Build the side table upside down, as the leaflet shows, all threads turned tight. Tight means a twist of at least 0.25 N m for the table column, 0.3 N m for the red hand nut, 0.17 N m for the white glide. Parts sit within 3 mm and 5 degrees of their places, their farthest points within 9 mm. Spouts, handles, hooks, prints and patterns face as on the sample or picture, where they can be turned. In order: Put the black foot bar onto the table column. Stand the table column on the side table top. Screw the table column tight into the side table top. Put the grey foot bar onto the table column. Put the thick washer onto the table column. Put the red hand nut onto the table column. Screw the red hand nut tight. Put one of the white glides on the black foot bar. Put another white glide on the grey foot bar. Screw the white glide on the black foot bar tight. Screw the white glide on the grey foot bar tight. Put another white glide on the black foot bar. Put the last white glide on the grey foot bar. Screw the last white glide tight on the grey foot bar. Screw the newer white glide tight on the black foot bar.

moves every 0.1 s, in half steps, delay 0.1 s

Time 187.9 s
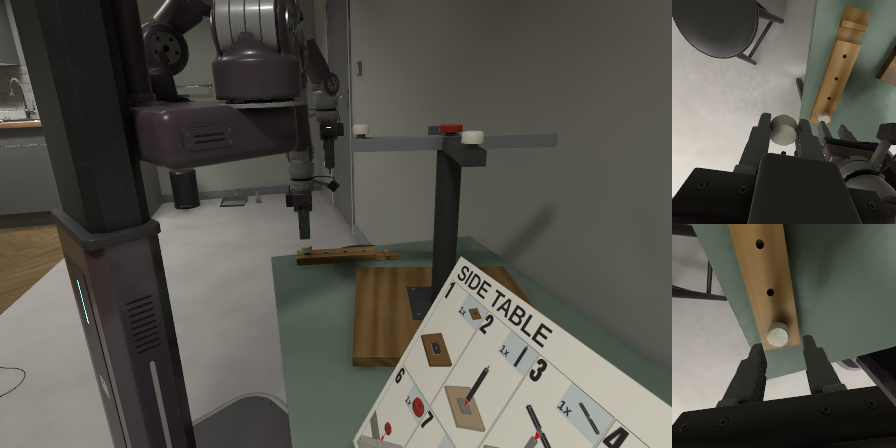C519 R476599524500600499507499400042e474482490 L493558558500600500507500400031e458448528

R501516508502500499500
R501534508
R502548504
R502544499
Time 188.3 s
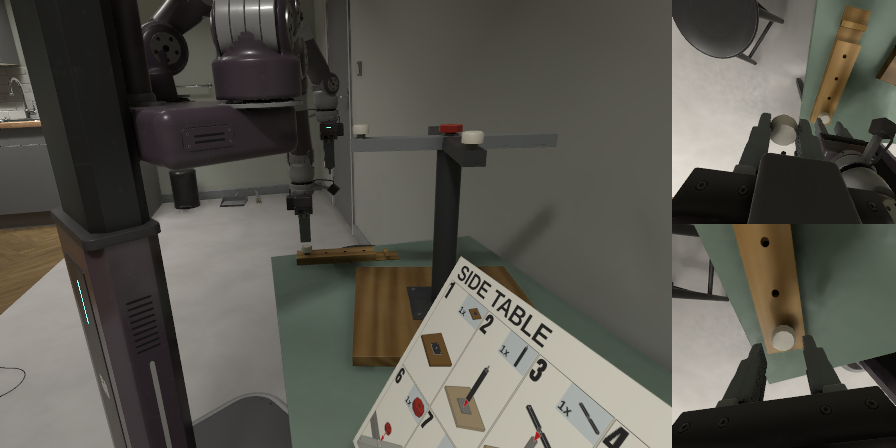C519 R476604526500600500506500400042e474490490 L493558558500600500507500400031e458448528

R501534497
R499522498
R499510498
R499502498
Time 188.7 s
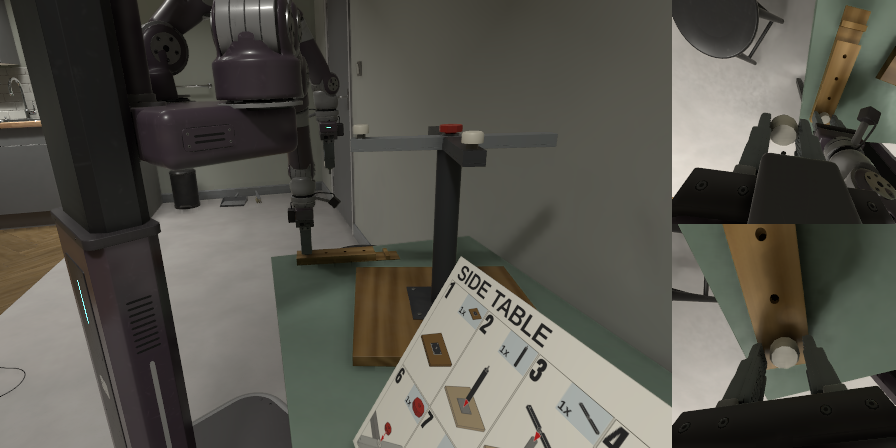C519 R476611526500600500506500400042e474495489 L493558558500600500507500400031e458448528

hold
hold
R499498498500500500483
hold
